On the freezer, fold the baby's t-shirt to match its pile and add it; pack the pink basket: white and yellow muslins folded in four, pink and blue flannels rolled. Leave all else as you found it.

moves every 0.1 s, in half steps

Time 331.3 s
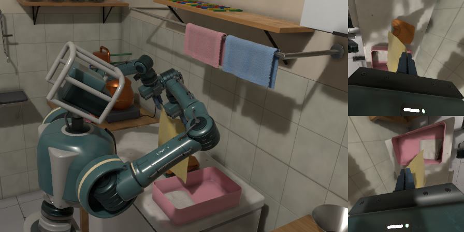C522 R526639562539591516423542452002e530607485 L497639609536591523577458548002e420620635

hold
hold
R510500503498492499500 L496500492500492500500
R522500505497484500500 L494500485499484502500
R526500503497482500500 L495500481499480502500
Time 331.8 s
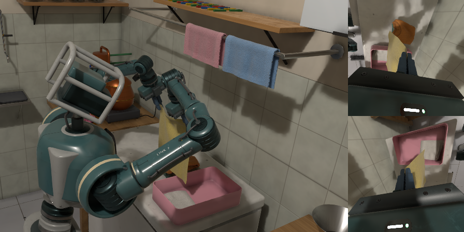C522 R528639563538591518426541447002e531608485 L496639607535591524574458552002e421619634

R525500505497482500500 L495500481497480503500e510476488
R523500506496482499500 L494500479497480503500e503466484
R523500506497482497500 L495500478499480502500e501464483
R525500505498482499500 L496500476499480502500e505466481
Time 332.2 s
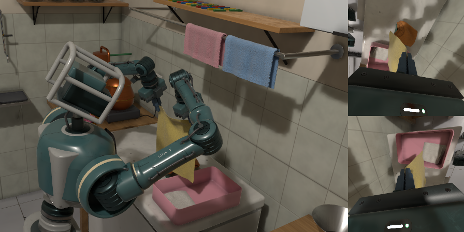C522 R533639564536591520434540437002e532610484 L495639603529591528566459563002e423613631

R525500505497482500500 L498500477499480502500e510472482
R525500505496480499500 L499500479497480500500e514480483
R522500505496480499500 L501500477497482500500e512476482
R522500505498482499500 L500500474497482503500e511468478
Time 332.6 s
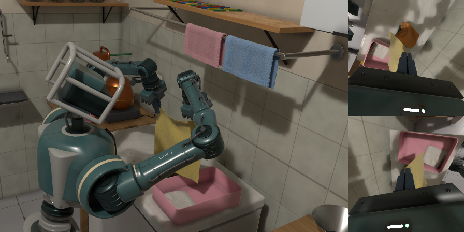C522 R539639565533592523444539427002e534612483 L495639598524592531556461573002e425607627

R523500503498482499500 L502500476499480502500e513472477
R522500502496482499500 L502500476497480500500
R520500504494482498500 L502500476496480502500
R522500505495482496500 L505500475496480502500e518478476
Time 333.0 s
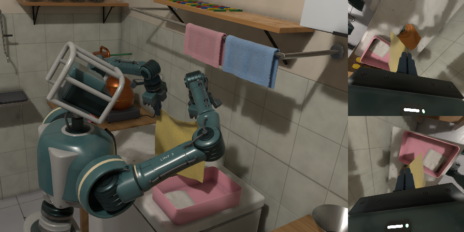C522 R543639566530592525455537419002e535614482 L495639592518593532545463581002e429603622

R522500505495482496500 L504502473496482502500e510470469
R522500502495482496500 L507500469497482500500e513474472
R520502504495482496500 L507500469497480500500e520482475
R522502502494482498500 L507502469496480502500
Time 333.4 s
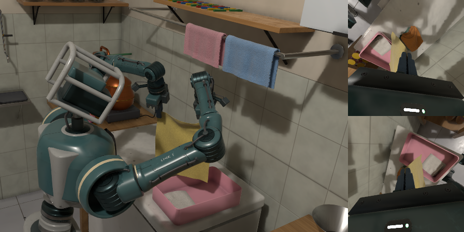C522 R548639567529592526468535412002e535615482 L497639586513594532533465588002e433597616

R522502502494484498500 L508502468494482501500
R520502504495484496500 L510502466494482501500
R520502504495482496500 L511504465496480502500
R520502504495482496500 L512504466497480500500
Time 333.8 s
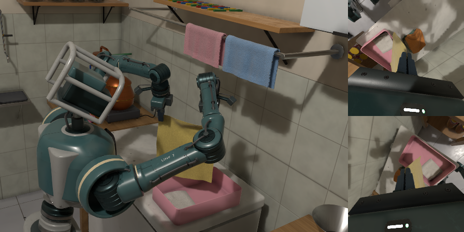C522 R553640567528593526480532407002e535616483 L499640579507595530520469593002e438595611

R519502502495482496500 L514502465496482499500
R519502502495482496500 L514502465494482501500
R519502502495482496500 L514502465496480502500
R517504501494482498500 L517504467496480502500e524492468
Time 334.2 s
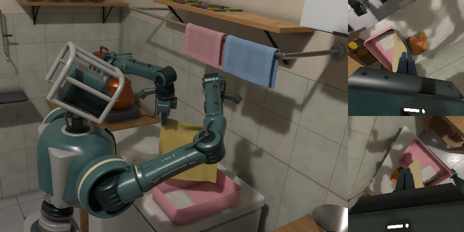C522 R557640568526593526494529404002e536617484 L502640571502596528506472596002e444594605

R517504501494482498500 L518504466494482501500
R517502501495482496500 L520502467496482499500
R517502501497482495500 L520504467496480499500
R516502503497482495500 L521504465496480499500
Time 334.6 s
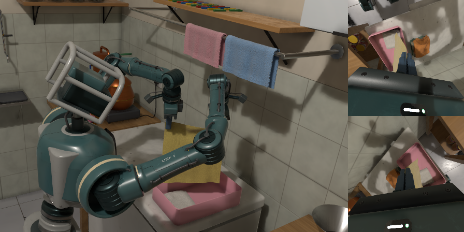C522 R561641568525593526508525403002e536618485 L506641564498597525492475597002e450594598

R514502501498482496500 L521504465496482499500
R514502501498482496500 L522502467498482499500
R516504500497484495500 L522502464497480497500
R514504501497484495500 L523504462496480499500e521500463
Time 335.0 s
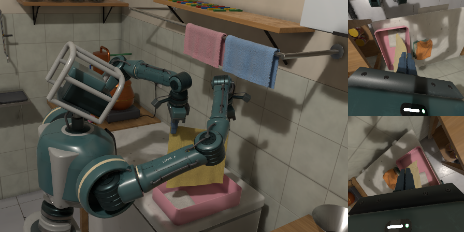C522 R564641568524593528520523405002e536619486 L510642557496597523480477595002e455594591

R513504503497482495500 L523506462496482499500
R513506500498482496500 L523506462496480499500
R513506497498482496500 L524506465496480499500
R513506497497482495500e501500493 L522508467497482497500
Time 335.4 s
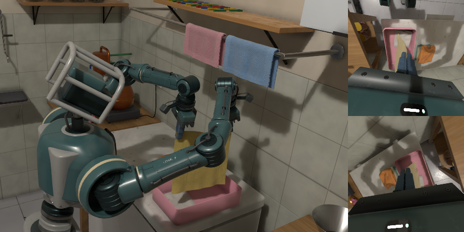C522 R567643568523593529533520408002e537621486 L516643549493598518466480592002e461596583

R513508497497482495500 L522510467497482497500
R509512495497482497500 L520514467496484499500
R511522493495484503500 L521522468497486500500
R510534490495484506500 L520534470498486499500
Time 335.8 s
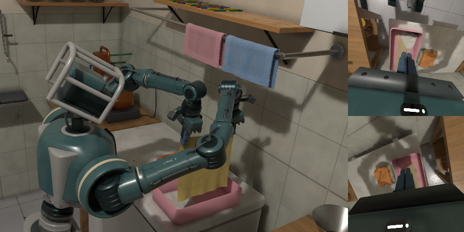C522 R569646567521593529547517413002e537622485 L521646540492599515453483587002e465599576

R509542489494486508500 L519540474498488499500
R505528494495492503500 L511526483
L504508495498498499500
R499498502500498500500
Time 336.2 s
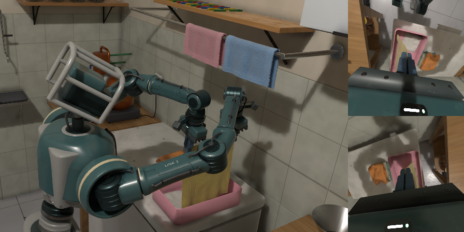C522 R571652566516595527552516416002e539625485 L524652537491599514448484584002e468602574

hold
hold
hold
hold
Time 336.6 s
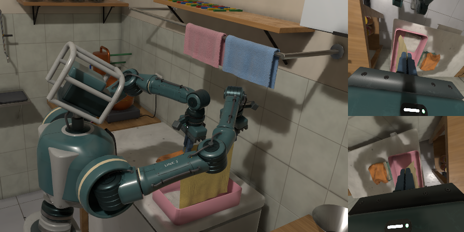C522 R571652566515595528552516416002e539625485 L524652537492599513448484584002e468602574

hold
hold
hold
hold
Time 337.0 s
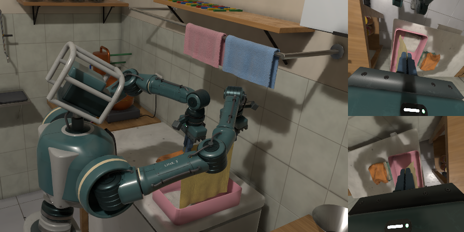C522 R571651566515595528552516416002e539625485 L524652537492599513448484584002e468602574

hold
hold
hold
hold
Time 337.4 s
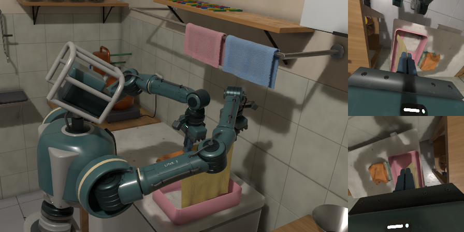C522 R571651566515595528552516416002e539625485 L524652537492599513448484584002e468602574

hold
hold
hold
hold
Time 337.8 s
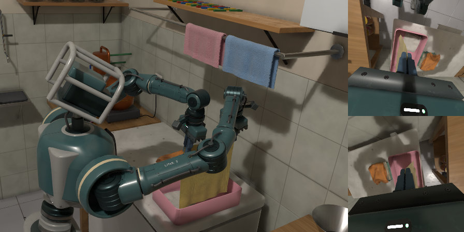C522 R571651566515595528552516416002e539625485 L524652537492599513448484584002e468602574

R500518497500500503500 L500518497502498501500
R501536496501500506500 L501534496504498501500
R503542497501500506500 L503540497506500502500
R500536500501500506500 L500536500
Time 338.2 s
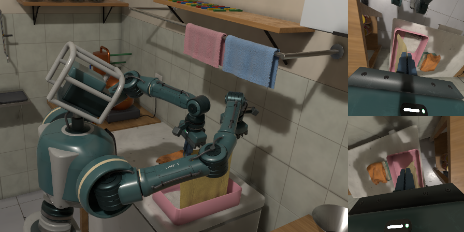C522 R571657565512595528552518416002e540628483 L524657536491598516448482583002e470604574

R495532506502498507500 L493532505503500503500
R491528514502498507500e502510507 L490528515503498503500
R488526521502498504500 L487528523504498501500
R484526529502500504500 L483526527504500501500
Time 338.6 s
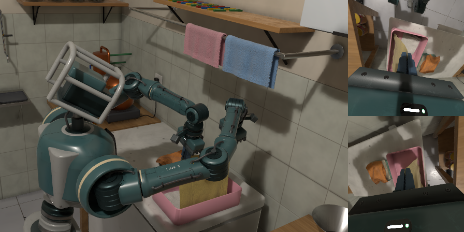C522 R569664568508595529552521417002e540631484 L522664539489598518448479583002e470605577

R483526527501500506500 L483522527503500503500
R484522526 L484522526
R484524526500498503500 L485522524502500501500
R484524526500498503500 L484522526e491496521
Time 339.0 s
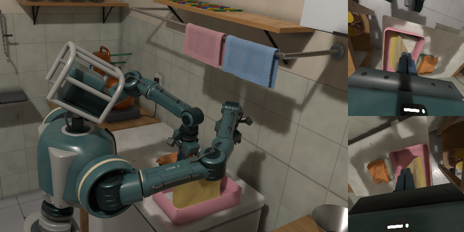C522 R565669574505596529551523417002e540634489 L518669545488597520448477582002e469606583

R484522526500498503500 L484522526502500501500
R484522526500500503500 L484522526
R484524526499500504500 L485524524
R485524524 L484524526
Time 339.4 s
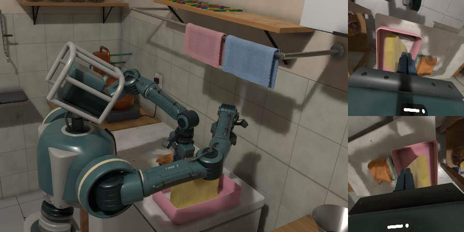C522 R562674579503596529551524417002e538637494 L515674550488597521449476582002e467605588

R485524524499498502500 L484524526
R485524524499498502500 L485524524
R485526524 L485524524
R485526524500500503500 L485524524
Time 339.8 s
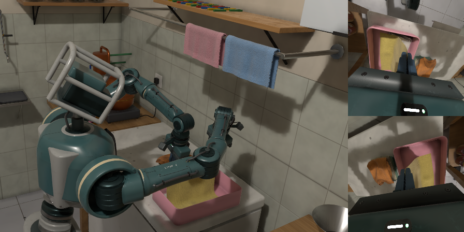C522 R559680585501596528551524417002e536639499 L511680556487597521449476582002e465607593

R485526524e491504524 L487526523
R485526524499498502500 L487526523
R488526521 L487526523e492502516
R485528521 L486528520e492500516
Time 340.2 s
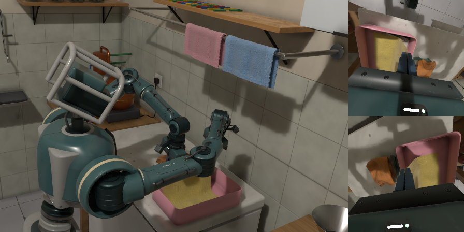C522 R556686590499596527551524417002e534641504 L508686561487597521449476582002e463608598

R486528520497500500500 L486528520498500499500
R486528520 L488530521
R488530521 L488528521
R490528518 L489526517
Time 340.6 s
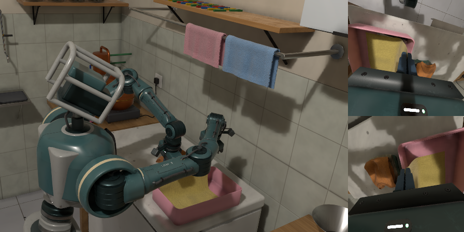C522 R553691594499597526551523417002e531644509 L506691565488597520449477583002e462610602

R494518511 L494518511
R497506503
L500500500
hold
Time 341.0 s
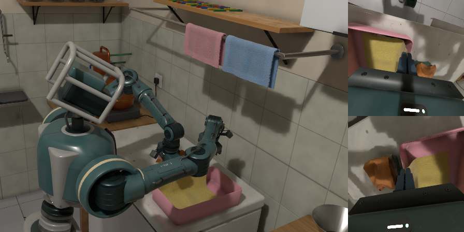C522 R552695596499597526551523417002e530645510 L504694567488597520449477583002e462611603

L500498500
hold
L500498500
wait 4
R506510492499498502500 L506508492
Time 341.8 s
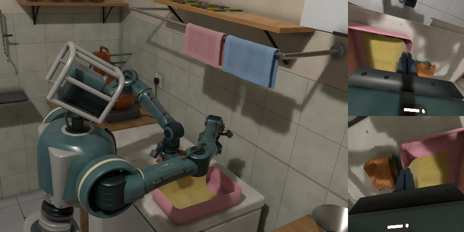C522 R552694596499597526551523417002e530645510 L504694567488597520449477583002e461610603

R510520485500498503500 L511518483
R512524479502500504500 L515524479502498501500
R512522479502500504500 L514524480
R511524480 L514522480502500501500
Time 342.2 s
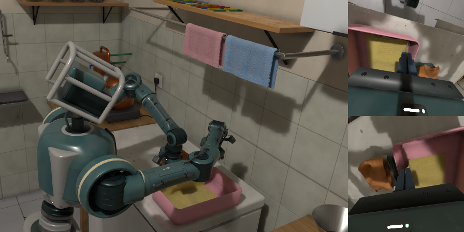C522 R554699592496596526551524417002e533648506 L507699563487597520448476582002e466614600

R511524483500498503500 L512522479502500501500
R512524482502498504500 L512522479503500503500e520512472
R512522482 L512522482e520510470
R510522482503500503500 L512522482503500500500e519514474
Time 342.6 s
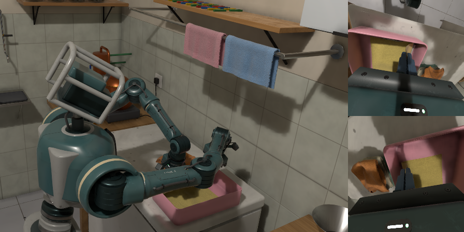C522 R557704588494596527551526418002e535652503 L510703559486596522449474582002e471617594

R510524482 L512522482504500501500
R512524482503500503500 L512522479
R512522482 L512524479502500501500
R511522483503498503500 L512524482502500501500
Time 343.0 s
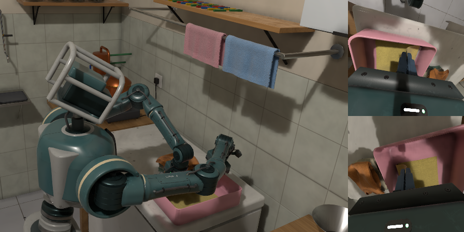C522 R559709584493595529550529418002e537655498 L513708554485596524449471581002e475621588

R511524483 L512522482504498501500
R512524482500500503500 L512522482e517528480
R511524480502500504500 L512524482502500501500e516538487
R510524482 L512524482502502501500e515546491
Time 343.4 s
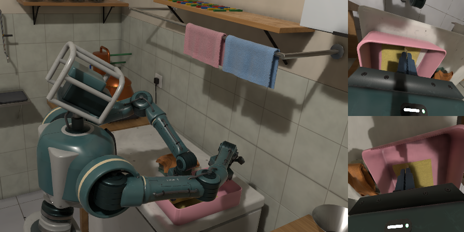C522 R562715580490595530550531419002e538658495 L516714550483595526449469580002e478628584

R512524482502500501500 L512522479502500501500e515546489
R512522482502500501500 L511522480e514538483
R510524482 L512524482503500500500e511534480
R510524482502498504500 L512524482504500501500e511544480
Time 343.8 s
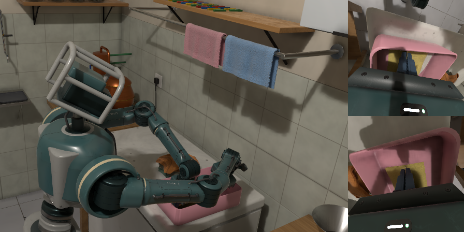C522 R564720576489594531550532420002e539661491 L519719546483595527450468580002e481637581

R511522483 L511522483e510542482
R508512491502500501500 L508514491e505526491
R503504497
L500500500
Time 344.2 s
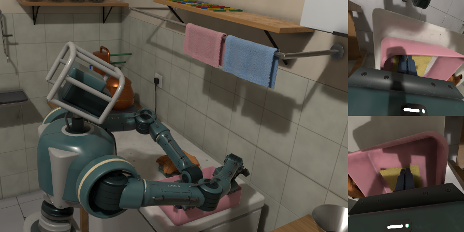C522 R566723574488594532550534420002e539663490 L520722544482594529450466580002e482643579

hold
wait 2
L498500499
L498502499
hold
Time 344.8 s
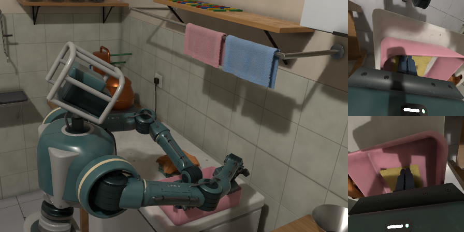C522 R566723574488594532550534420002e539663490 L520722543482594528450466580002e482643579

hold
hold
R500500500500500500512 L500500500500500500512
hold
hold
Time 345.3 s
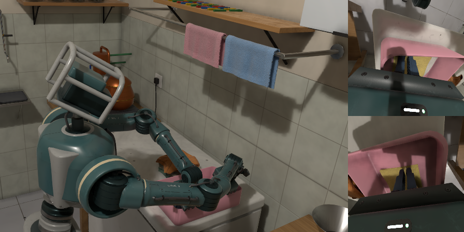C522 R566723574488594532550534420007e539663490 L520722543482594528450467580008e482643579

hold
hold
L501498498
R501498498
R503498497 L501498498
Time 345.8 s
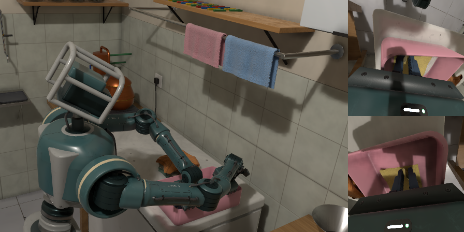C522 R566723574488594532550534420014e539663490 L520722543482594528450466580014e482643579

R504496495500500500503 L504498495500500500503
R505494491 L505494491
R506492489 L506492489
R506492489 L507492488
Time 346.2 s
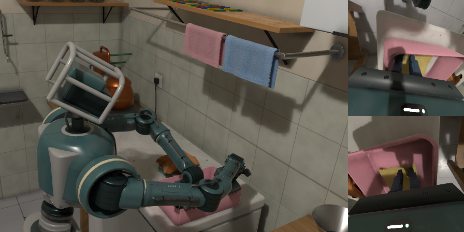C522 R567722572488594532550534420017e540663488 L521721542482594528450466580017e483643577

R506490489497500497500 L507490488498500499500
R507484488492500494500e504478495 L506484489493500496500
R507478488490500490500 L508478491488500493500
R506476489489502488500 L508476491486500491500
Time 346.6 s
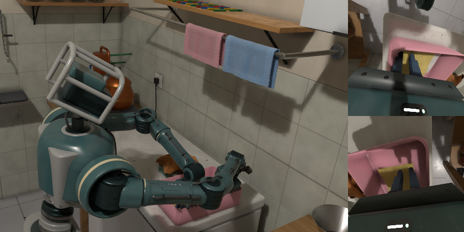C522 R568718569492596528551528419017e541659487 L523717539485596524449472581017e482641578

R504476493491500492503 L505476491489502494503
R503470497 L503470497
R500468500 L500468500498500499504
R499468502 L500468500
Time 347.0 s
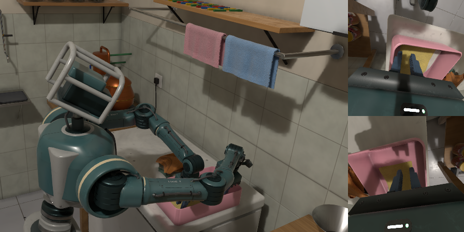C522 R569712568496597524552523418020e541655487 L523711538488597519449478583021e481637581

R499468502500500500504 L500468500500500500503
R500466500 L499466502
R500474500 L499474502
R500488500 L500488500
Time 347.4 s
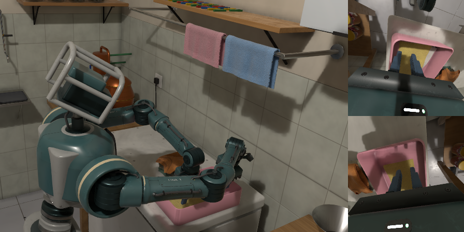C522 R569705568496597524552523418024e541652487 L523704538488597519449478583024e481634582

hold
hold
hold
R500498500497512503503 L501498514497512497500
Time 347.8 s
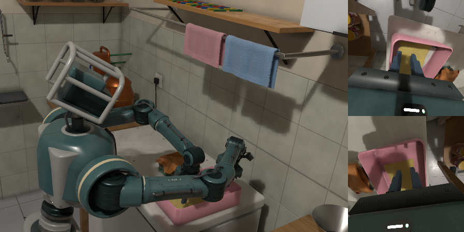C522 R569705569496597524552523418024e541652487 L523704538488597519449478583024e481634582

R500496500495524506500 L503494528491524495503e487486538
R499494502493528505500 L503492534489528494500
R500496500493530505500 L505494532489528494500
R501498498495530506500 L506496531489528494500
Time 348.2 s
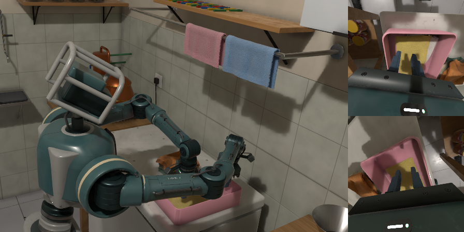C522 R569704569496598521533521408027e541651489 L524703545496599514465485593027e477632591

R500498500495528506504e498490509 L507496532489528494503
R497496500495528506500 L509498533488528495500
R497496500495528506500 L510498532490528497500
R498498499495528506500 L511498530491526495500
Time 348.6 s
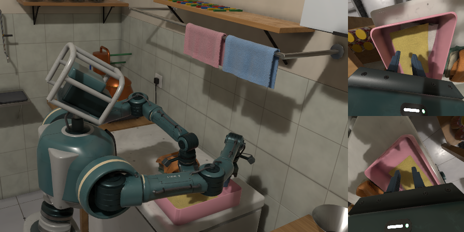C522 R568703569496598517509518402031e540650490 L526702553502600505488495599030e473634601

R500500500496528505504 L511498530489526494503
R500500500493528505500 L512498533489528494500e478504536
R498500499493528505500 L513500531489528494500
R497500500495528506500 L514500530489528494500
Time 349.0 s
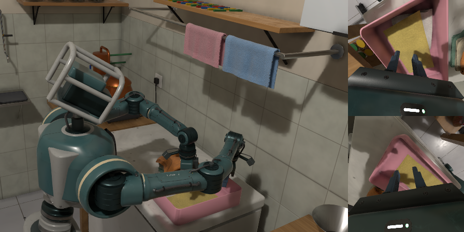C522 R568703568496599514489514402035e540649492 L528702559507600497507502600033e468635608

R498500499495528506500 L517500530489528494503
R498500499496528505500 L517500530492528494500
R497500500496528502504 L517502530497528495500
R497502500496528502500 L521502531498530496500
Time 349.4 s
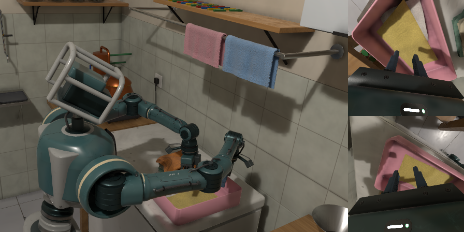C522 R568703568496599512465509407039e539649494 L533702566510599490531507595036e465639613

R497502500496528502500 L522502533498530496503
R496504499496528502500 L523504535499530494500
R494504501496528502500e499494502 L526504534502530494500
R496504499496528502500 L527506533501530496500
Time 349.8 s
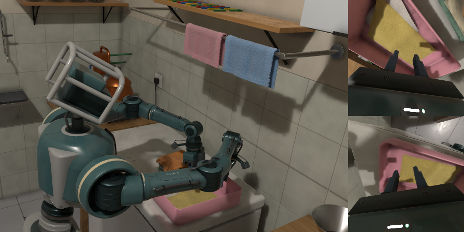C522 R567704568497600509446506416039e539648494 L538702574510599487552505585039e465642614

R497504500496528502504 L527506533499530494503
R496506499496528502500 L527510533499530494500
R496506499496530502500 L527510533501530496500
R496508499496530502500 L530510530502530494500e511510486
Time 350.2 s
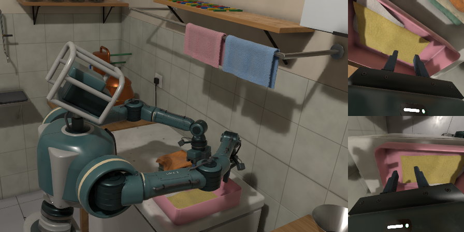C522 R566705568497600507428503430043e539648495 L544704581510598485570504571042e467645612

R496510499496528502500 L528514529501530493500e511506486
R494510501496528502500 L527516524499530494500e514512483
R496516502496526502503 L525518523501528496503
R496536502496518502500 L522538518500518497500
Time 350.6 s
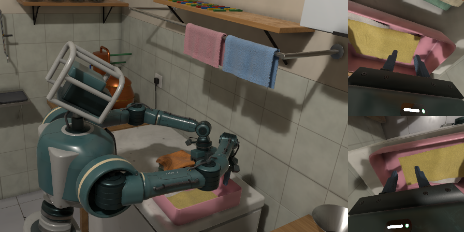C522 R565709568497600504416500446046e538649497 L550708587510598483584501554045e470648608

R497554500495508503500 L519556515499508502500
R498540499496502502500 L512540510
hold
R498500499 L500500500
